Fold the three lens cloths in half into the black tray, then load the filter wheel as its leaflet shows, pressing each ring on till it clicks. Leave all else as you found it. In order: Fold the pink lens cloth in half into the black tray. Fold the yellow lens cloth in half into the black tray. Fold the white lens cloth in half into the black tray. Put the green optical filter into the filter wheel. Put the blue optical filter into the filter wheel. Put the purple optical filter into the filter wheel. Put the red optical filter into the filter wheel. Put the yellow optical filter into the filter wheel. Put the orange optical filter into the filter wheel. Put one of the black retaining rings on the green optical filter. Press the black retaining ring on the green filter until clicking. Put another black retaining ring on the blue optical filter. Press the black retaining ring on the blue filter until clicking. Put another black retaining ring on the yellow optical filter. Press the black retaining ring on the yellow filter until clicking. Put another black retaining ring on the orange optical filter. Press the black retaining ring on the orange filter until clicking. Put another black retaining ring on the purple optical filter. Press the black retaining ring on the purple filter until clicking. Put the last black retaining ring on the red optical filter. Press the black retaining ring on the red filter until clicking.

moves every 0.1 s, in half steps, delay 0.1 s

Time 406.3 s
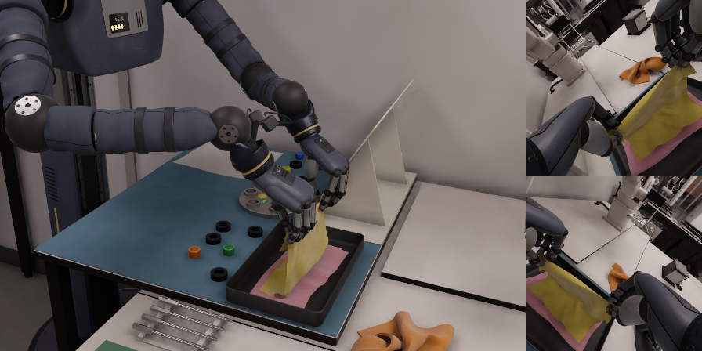C524 R518635478503599512597500476000t516542624i521556625m503551625r488548621l473551609e413586477 L535642518496600495417500556000t515465623i520451625m504452624r487453622l472451609e501605613

R514518493 L515518495
R514516496 L512516495
R515514495 L512516495
R512514495 L512514495
R511514494 L512514495
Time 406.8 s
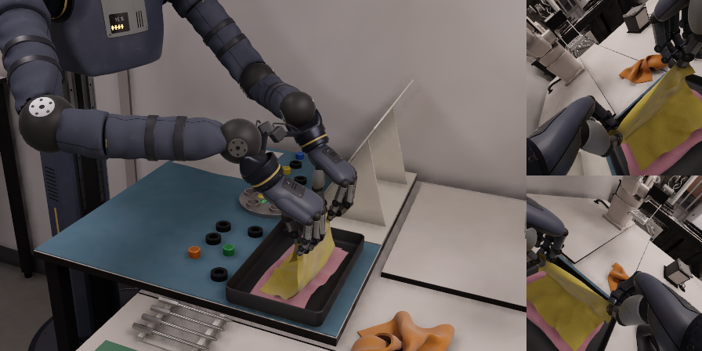C524 R522639476503599512597500476000t516542624i521556625m503551625r487548621l473551609e418587480 L539647516496600495417500556000t515465623i520451625m504452624r487453622l472451609e501604611

R510514495 L511512496
R511512496 L510512495
R508510497 L508510497
R508508497 L508510497
R508508497 L508508497
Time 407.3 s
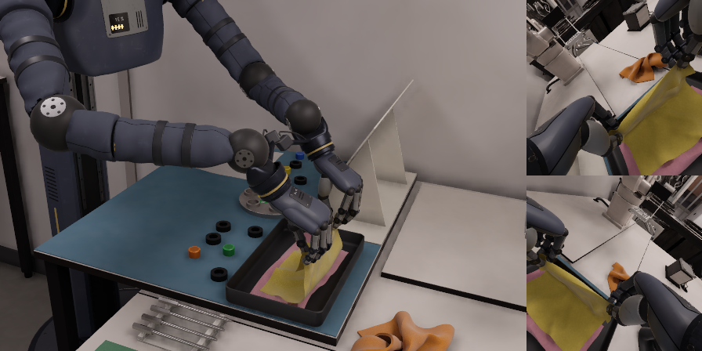C524 R525643475503599512597500476000t516542624i521556625m503551625r488548621l473551609e421587482 L542650515496600495417500556000t515465623i520451625m504452624r487453622l472451609e501603609

R508508497 L507508498
R505508497 L505508497
R505508497 L505508497
R506506500 L504506498
R506504500 L506504500
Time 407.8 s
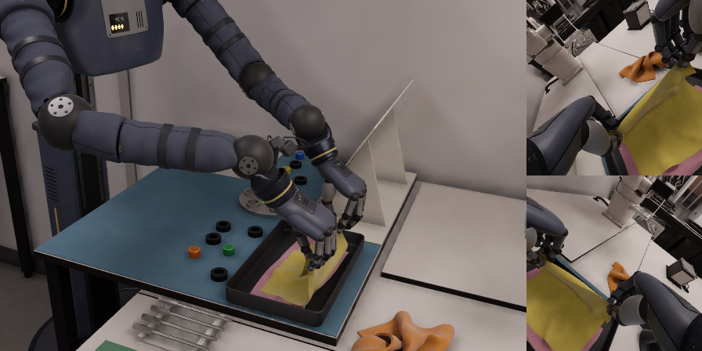C524 R527645475503599512597500476000t516542624i521556625m503551625r487548621l473551609e423588483 L544653514496600495417500556000t515465623i520451625m504452624r487453622l472451609e500603608

R505504497 L506504500
R505504497 L504504498
L501504498
R500500500
hold
